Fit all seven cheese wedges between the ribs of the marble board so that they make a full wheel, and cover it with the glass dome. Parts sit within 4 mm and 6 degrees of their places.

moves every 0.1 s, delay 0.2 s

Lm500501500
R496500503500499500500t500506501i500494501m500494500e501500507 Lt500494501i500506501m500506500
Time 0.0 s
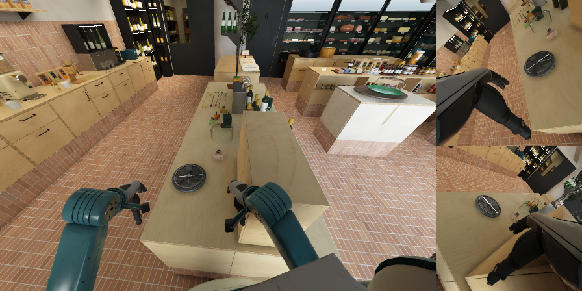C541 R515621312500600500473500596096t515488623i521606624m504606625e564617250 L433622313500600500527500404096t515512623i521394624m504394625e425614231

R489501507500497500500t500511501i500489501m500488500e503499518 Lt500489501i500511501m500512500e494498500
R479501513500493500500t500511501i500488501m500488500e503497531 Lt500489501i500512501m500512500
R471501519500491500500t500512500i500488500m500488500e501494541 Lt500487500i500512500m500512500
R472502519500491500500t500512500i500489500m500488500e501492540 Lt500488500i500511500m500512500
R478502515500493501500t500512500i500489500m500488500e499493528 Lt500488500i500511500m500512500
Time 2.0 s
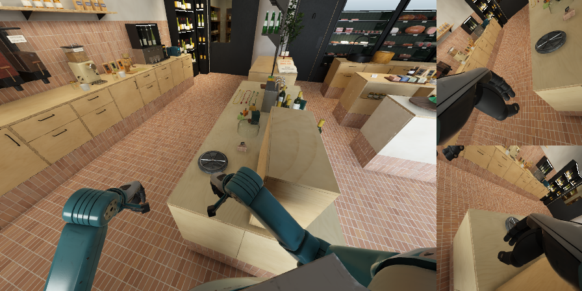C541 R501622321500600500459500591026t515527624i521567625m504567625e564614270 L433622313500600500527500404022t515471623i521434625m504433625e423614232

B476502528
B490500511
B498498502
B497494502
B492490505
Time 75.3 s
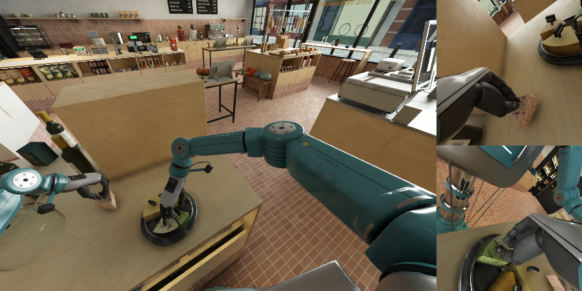C541 R467619310498600496447495415016t515531624i521562626m504562625e545555320 L388622326500600500449500414003t515463624i521444625m505444625e383584238

R540490517500539499500 L535463496500530500500
R542498518500541499500 L541480496500535500500
R541500517500540499500e553473491 L542492497500536499500
R538500516500538499500e541467489 L540497497500535499500
R536499515500536500500e533468488 L538497496500533499500
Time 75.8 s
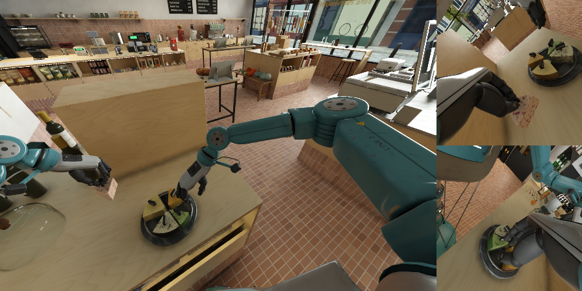C541 R484613318497600499408497460027t515526624i522567626m504568625e576541320 L403606325500600501416501446003t515463624i521444625m505444625e385579248

R534499514499534500500 L536498496500532499500
R533500513499533499500 L535498497500530499500
R534500515499535499500e544527481 L537497497500531500500e516490526
R538500518499539499500 L540497497500534500500e515482527
R542500520500542499500 L542497496499536500500e516477529
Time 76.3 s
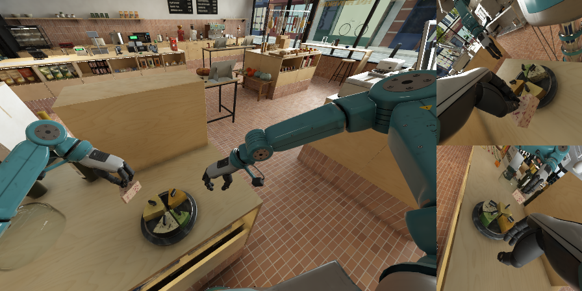C541 R505613326498600500404498529027t515526624i522567626m504568625e595535312 L425604323502600501400502508003t515463624i521444625m505444625e393576261

R541500519500541499500 L543496496499537499500e520474530
R540500519500541499500 L542497496499537499500e525474530
R539500519500540499500 L542497497500537499500e531474530
R534501515499534499500 L542499496500536499500e535475528
R525500511499525499500 L541501496500535500500e539476525
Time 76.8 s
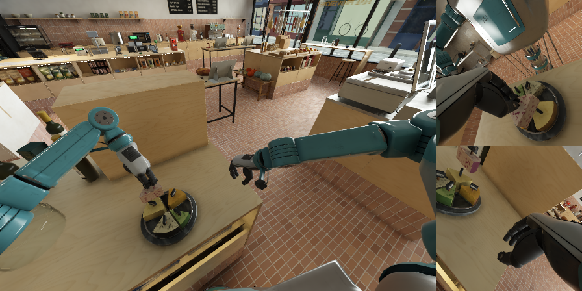C541 R524613335499600501443499582027t515526624i522567626m504568625e609544302 L445603321502600498423503564003t515463624i521444625m505444625e405563277

R515500507500515499500 L536510497499530500500e539482519
L527521498499523500500e535491514
R501500501500502500500 L516525499500514500500e523498507
R499500500 L507521499e511501503
L501514500e503501501
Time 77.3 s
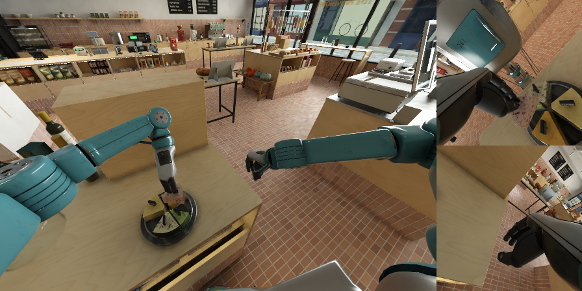C541 R534613339500600500473500596027t515526624i522567626m504568625e610544301 L463609319501600496466504594003t515463624i521444625m505444625e423556286

L500507500500500499500
L500503500
hold
hold
hold
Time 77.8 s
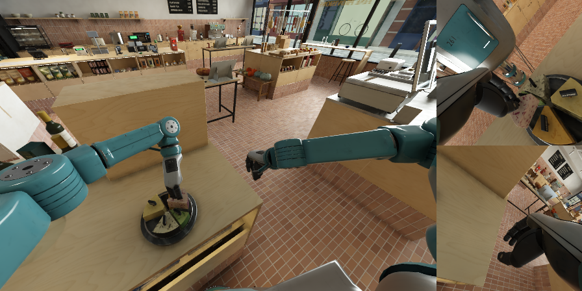C541 R534613339499600500473500596027t515526624i522567626m504568625e610544301 L464614319502600496469504595003t515463624i521444625m505444625e424556286

L500506501501502499500
L499514501502503498500
L499520501i500507497m500505497
L499522501
L501520500
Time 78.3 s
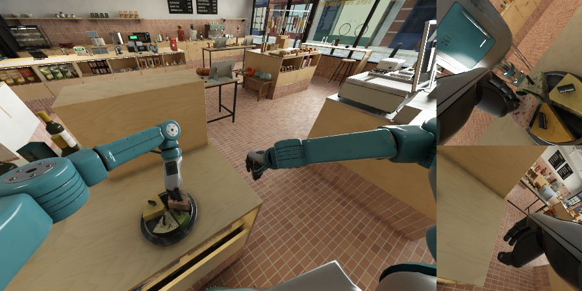C541 R534613339499600500473500596027t515526624i522567626m504568625e610544301 L464621319504600498472503596003t515463624i521445625m504444625e425559286

L501515499
L500511500
L500510500t500492497i500505498m500504498
L500506500t500497499i500502499m500501499
L500503501t500501500i500499500m500499500
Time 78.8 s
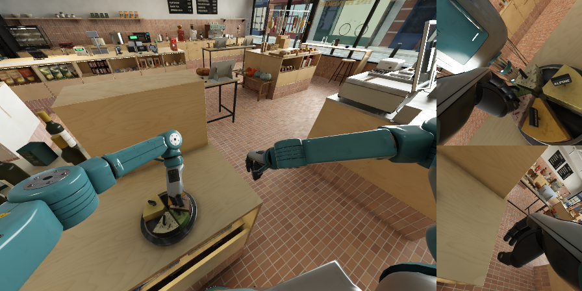C541 R534613339499600500473500596027t515526624i522567626m504568625e610544301 L464628319504600498472503596004t515463624i521444625m504444625e428563286

Lt500501500i500499500m500499500
L500500500t500502500i500498500m500498500
Lt500502500i500498500m500498500
Lt500502500i500498500m500498500
Li500498500m500497500
L500496500t500501500i500498500
L500489500t500501500i500498500m500498500
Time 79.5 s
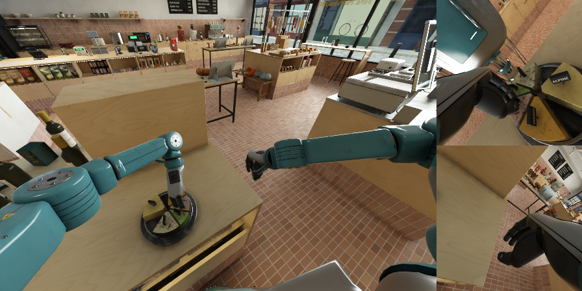C541 R534613339499600500473500596027t515526624i522567626m504568625e610544301 L464628319504600498471503596010t515466624i521441625m504441625e428564286

L500479500
L500470500t500501501e491483502
L500469499t500507501i500493501m500494501
L500474500m500493500
L500484500
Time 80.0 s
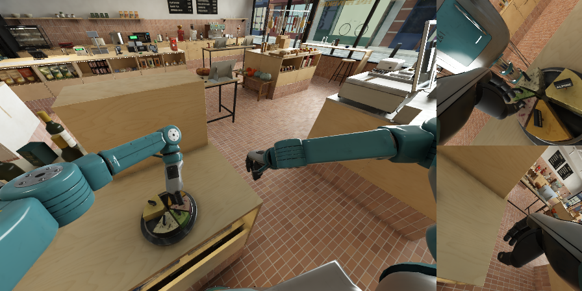C541 R534613340499600500473500596027t515526624i522567626m504568625e610544301 L464619319503600498471503596014t515468624i521439625m504439625e424558286

L500493500i500498500
hold
hold
hold
B500501501
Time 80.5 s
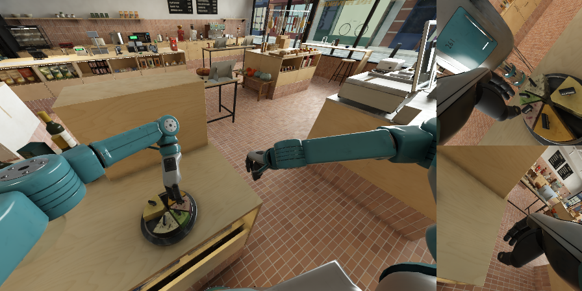C541 R534613340499600500473500596027t515526624i522567626m504568625e610544301 L464613319503600498471503596027t515474625i521432626m504432625e424556286

B499507507
B498518520
B496532534
B494544546
B492552555
B490558562
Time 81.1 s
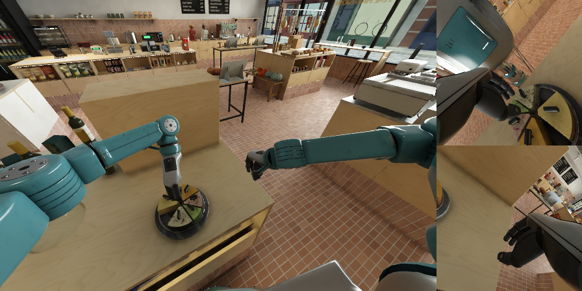C541 R534613339499600500473500596027t515526624i522567626m504568625e614544300 L464613319503600498471503596027t515474625i521432626m504432625e428556289

B490561565
B490560565
B491557562
B492551555
B494542545
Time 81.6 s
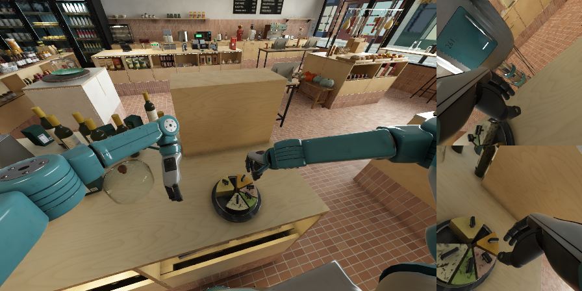C541 R534613339500600500473500596027t515526624i522567626m504568625e611544301 L464613319504600498471503596027t515474625i521432626m504432625e424556286

B495530533
B497518520
B500507508
B503506505
B507515509
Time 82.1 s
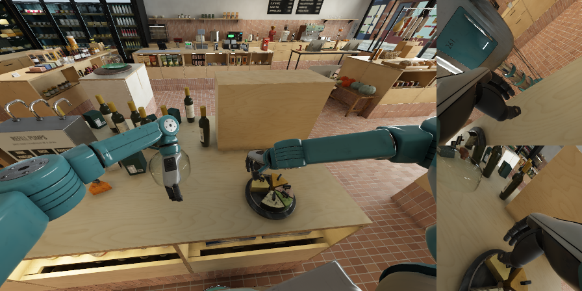C541 R534613340500600500473500596027t515526624i522567626m504568625e610544301 L464613319504600498471503596027t515474625i521432626m504432625e424556287

B512527516
B515537522
B518545527
B520551531
B522556535
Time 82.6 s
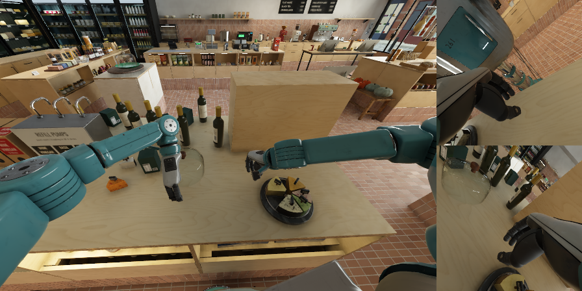C541 R533613340499600500473500596027t515526624i522567626m504568625e614544299 L464613319503600498471503596027t515474625i521432626m504432625e427556287

B524560537
B524561537
B524560537
B523558536
B522554533
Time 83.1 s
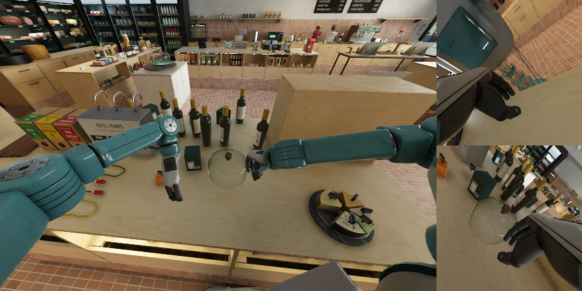C541 R534613339500600500473500596027t515526624i522567626m504568625e610544301 L464613319504600498471503596027t515474625i521432626m504432625e424556286

B519549530
B517542526
B514533521
B510524515
B505514509
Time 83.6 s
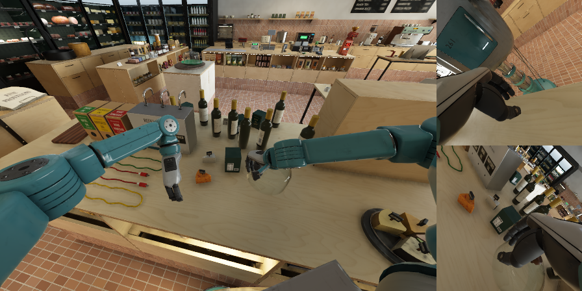C541 R534613340500600500473500596027t515526624i522567626m504568625e611544301 L464613319504600498471503596027t515474625i521432626m504432625e424556286

hold
hold
hold
hold
hold
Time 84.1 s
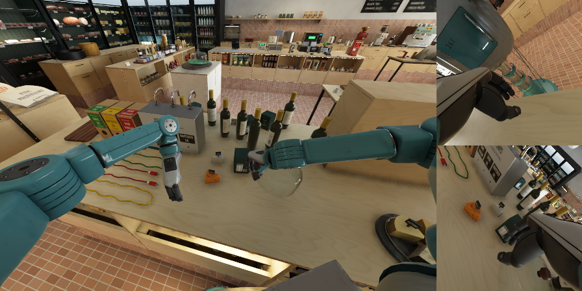C541 R533613340499600500473500596027t515526624i522567626m504568625e609544301 L464613319503600498471503596027t515474625i521432626m504432625e423556286

hold
hold
R495500508 L500500502500493500500
R487500519 L499500505500485500500
R477500532500501500500 L498500508500475500500
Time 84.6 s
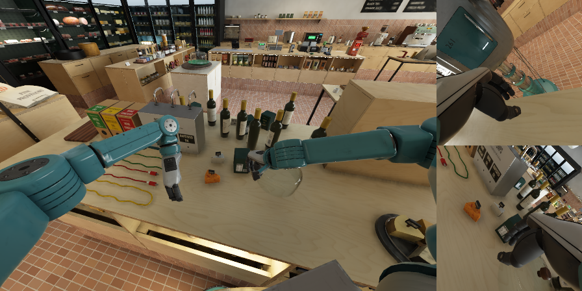C541 R533613341499600500473500596027t515526624i522567626m504568625e609544302 L464613320503600498468503595027t515474625i521432626m504432625e423556286

R470501541500502500500 L498501511500466501500
R467501547e459498527 L498500513500461501500e473503489
R466500550501501500500e455497525 L498500513500459500500e469501487
R465499551501502500500 L498500513500459500500
R465501550 L498500513500459500500
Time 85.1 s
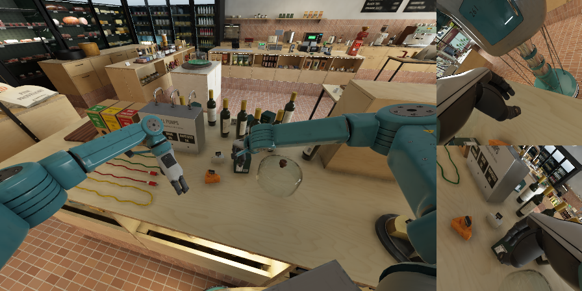C541 R516614365500600500475500597027t515526624i522567626m504568625e591544315 L463613326502600500415502553027t515474625i521432626m504432625e412558282

R467505547501501500500 L498500513500459500500
R470509544501501500500 L498500513500459500500
R476516535501502500500 L498500513500459500500e477493486
R483521525 L498500513500459500500
R492520514 L498499513500459500500
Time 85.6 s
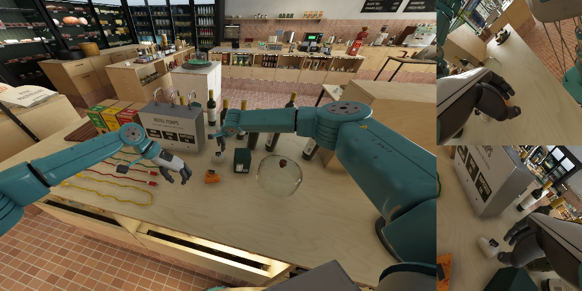C541 R502617385500600499478501598027t515526624i522567626m504568625e566549322 L462613332501600501401501489027t515474625i521432626m504432625e398558274

R498515506 L499500513500459500500
R500509501 L499500513500458500500
R501505500 L499500513500459500500
L499499513499460500500
L499500513499462500500
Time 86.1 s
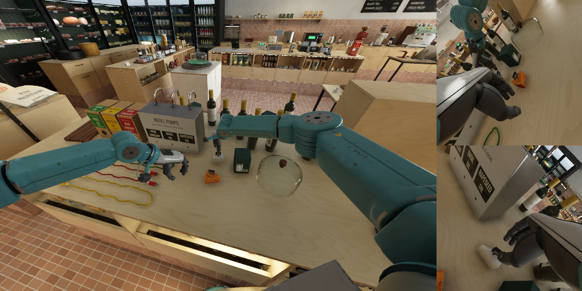C541 R499624389500600500478500598027t515526624i522567626m504568625e559554322 L461613339500600501435500424027t515474625i521432626m504432625e394552272

L499500511500469500500
L499500507501478500500
L499500503501489500500
hold
L500500500
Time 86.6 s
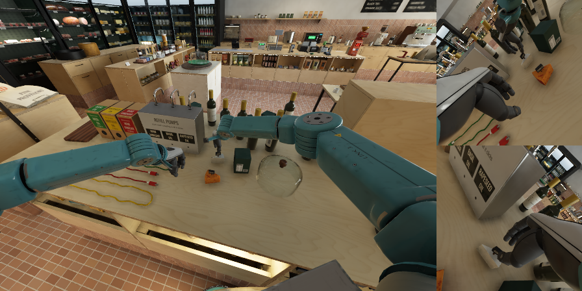C541 R500624389500600500478500598027t515526624i522567626m504568625e560554321 L461613344500600500477500403027t515474625i521432626m504432625e398553275

L500500500500500500500
hold
R500503500 L500500500
R499508500e496501500
R499513500t500505500i500494500m500495500 Le500496501
R499516501
R500517500i500494500m500494500
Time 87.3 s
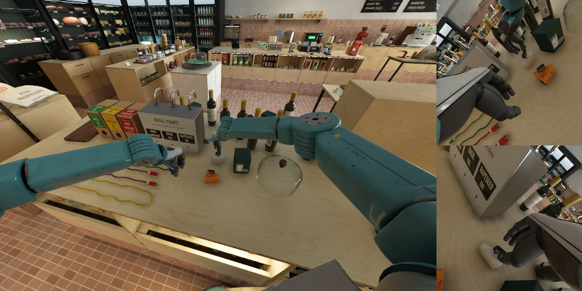C541 R499628389500600500479500598023t515528624i522565626m504566626e558554321 L461613344500600500477500403027t515474625i521432626m504432625e398553275

R500513500t500504500i500494500m500494500
R500509500t500503500i500494500m500494500
R500504500t500503501i500494500m500494500
Rt500504500i500493499m500494499
Rt500504500i499493500m500494500
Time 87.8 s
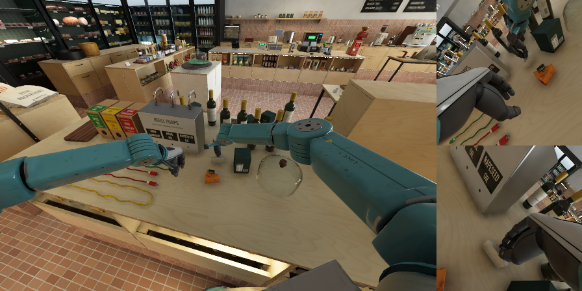C541 R499633389500600500478500598010t515533624i522557626m504558626e557558321 L461613344500600500477500403027t515474625i521432626m504432625e398552275

Rt500506500i499496500m500494500
Rt500506498i499497498m500499499
Rt501511496i499495497m501499498
Rt501515494i499492496m501497497
hold
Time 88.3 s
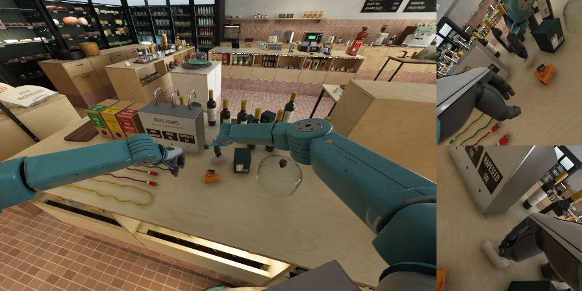C541 R500633389500600500478500598004t515535624i521554625m504555625e557558321 L461613344500600500477500403027t515474625i521432626m504432625e398552275

R500497500t501513496i500490496m500495497
R500488500t501512496
R500475500
R501458498
R503444495e519467503
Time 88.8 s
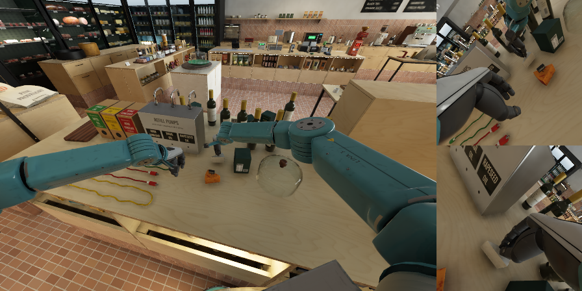C541 R500628389500600500479500598003t515536624i522553625m504555625e558555321 L461613344500600500477500403027t515474625i521432626m504432625e398552275

R508438489e523461502
R513440482499499500500 L502500500
R521449471 L510501504
R528460460499499500500 L520502509499500500500
R534477452499498500500e551482483 L534502516
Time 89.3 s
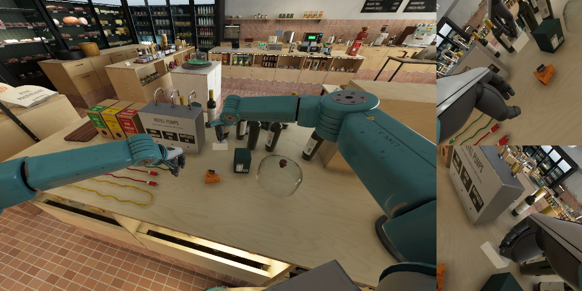C541 R505599381500600500478500597003t515536624i522553625m504555625e574539321 L462613345500600500477500403027t515474625i521432626m504432625e400552276

R537491448499498499500 L546503521
R538499446499498499500 L552505523
R538503445 L550509522e554506518
R536510447499498500500 L541515518
R532517452 L529520513
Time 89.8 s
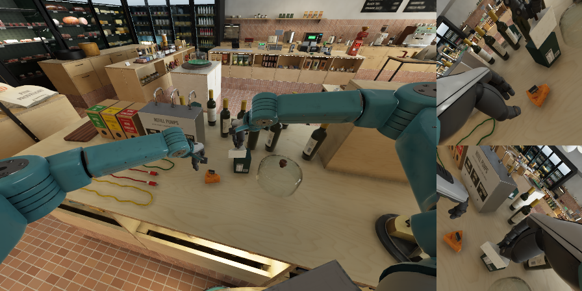C541 R525593352500600501475499597003t515536624i522553625m504555625e600535309 L487616356500600499477499403027t515474625i521432626m504432625e422555286

R522522467 L516519507e522518499
R511524482 L505514503e510517497
R503516493499499499500 L499509502
R501506498 L499505501
R501501500499500500500 L500503500
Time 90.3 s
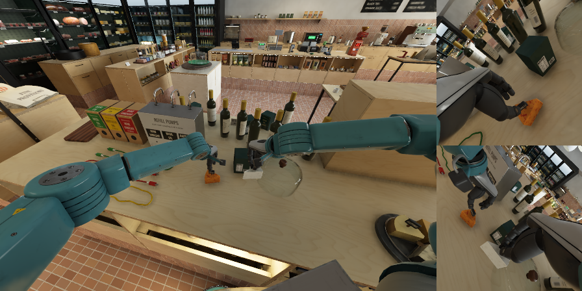C541 R533603340500600501473500596003t515536624i522553625m504555625e611540300 L493624358500600499477499403027t515474625i521432626m504432625e434562287

hold
R500499500 L500500500
hold
hold
L500505500
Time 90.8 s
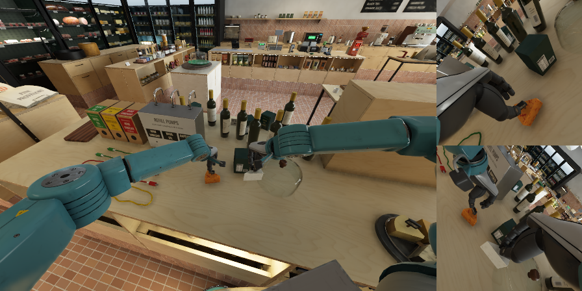C541 R533603340500600500473500596003t515536624i522553625m504555625e611540300 L493625358500600499477499403027t515474625i521432626m504432625e434563287

L500510500t500495500i500504500m500502501
L500515500t500493500i500506500m500504501
L500517500i500506500m500505500
L500516500t500494500i500506500m500506500e503513495
L500511500t500495500i500506500m500506500e502513495
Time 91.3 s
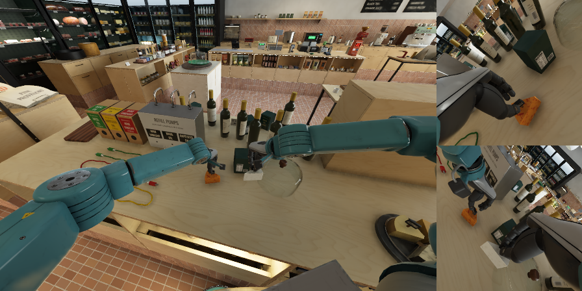C541 R533603340500600500473500596003t515536624i522553625m504555625e611540300 L493631358500600499477499403016t515468625i521438626m504436626e435566286

L499506500t500495500i500506500m500505500
Lt500494500i500507500m500506500
L500500500t500496500i500507500m500506500
Lt500499499i500501499m500506499
Lt500494498i499506498m500502499
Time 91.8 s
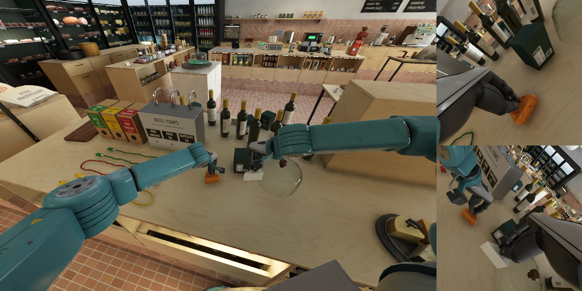C541 R533603340500600500473500596003t515536624i522553625m504555625e611540300 L493633359500600500477500403005t515463626i522444627m504443626e436569285

Rt502513496m500495498 L500501499t501488496i499508497m500502498
Lt501482494i499511496m500502498
Lt502482494i499512496m500504498
hold
L500495500
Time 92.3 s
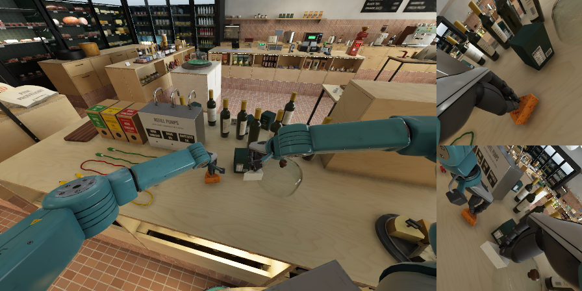C541 R533603340500600500473500596003t516536624i522553625m504554625e611540300 L493633358500600499477500403003t515462625i522445626m504444625e436569285

L500487500
L500474501
L500460500
L500451500
L500450500e492473506
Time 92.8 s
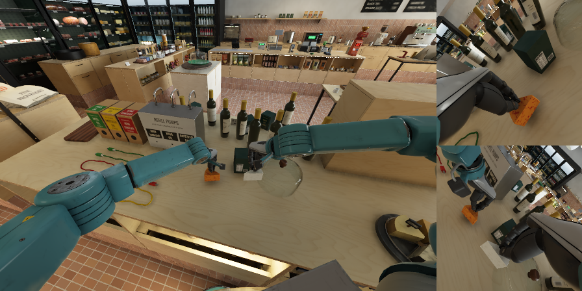C541 R533603340500600500473500596003t516536624i522553625m504554625e611540300 L493623358500600500477500403003t515462625i522445627m504443626e433565286

L500457500
L500467500
L500480500
hold
hold
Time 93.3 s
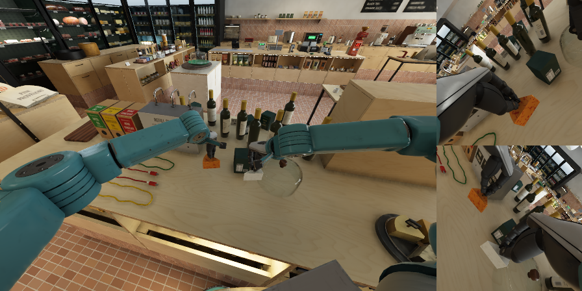C541 R533603340500600500473500596003t516536624i522553625m504554625e611540300 L493603358500600500477500403003t515462625i522445627m504443626e430555288

hold
hold
B499499500
B496496500
B489491500
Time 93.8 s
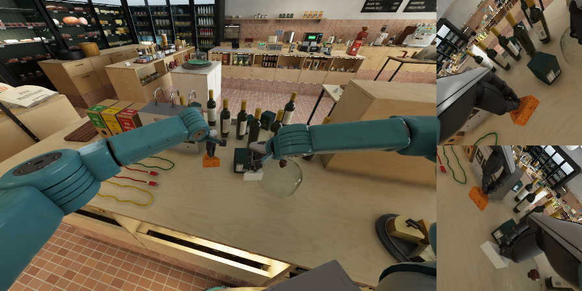C541 R533603340500600500473500596003t516536624i522553625m504554625e611540300 L493603358500600499477499403003t515462625i522445627m504443626e430554288

B481484500
B473476499
B466470499
B461466499
B457462500
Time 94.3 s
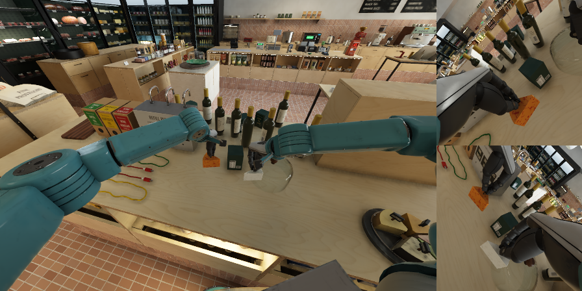C541 R534603340500600500473500596003t516536624i522553625m504554625e611540300 L493603358500600499477499403003t515462625i522445627m504443626e431554288

B453459500
B451458499
B450457499
B450457499
B452458499
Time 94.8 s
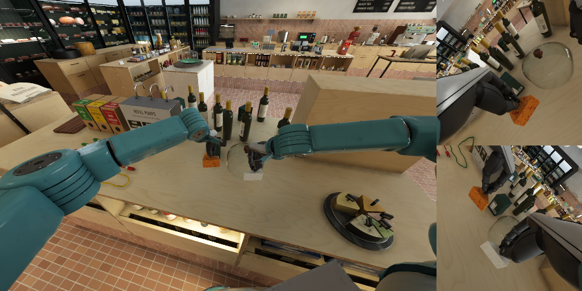C541 R533603340500600500473500596003t516536624i522553625m504554625e611540300 L493603358500600499477499403003t515462625i522445627m504443626e430554288

L500499500 B455461499
B460465499
B465469500
B471474500
B477481500
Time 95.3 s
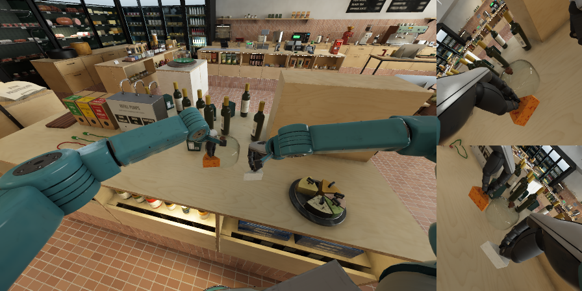C541 R533603340500600500473500596003t516536624i522553625m504554625e609540302 L493603358500600500477500403003t515462625i522445627m504443626e428554290

B485487499
B493494499
B500495496
B503487485
B505474471
